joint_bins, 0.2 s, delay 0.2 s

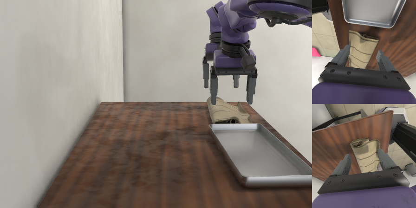R joints 110 62 71 124 -47 -88 -17, 405 -164 73, -6 24 -97, -98 -18 2, 80. L joints 107 43 77 128 -59 -78 26, 368 43 73, 3 -25 -97, 98 18 -2, 80. Torso joints 647. Base. Camera 352 1038 280, 20 -95 -22, -98 -21 0

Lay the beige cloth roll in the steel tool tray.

128 128 128 128 127 129 127 216 128 128 128 128 128 128 128 217 128 128 128 128
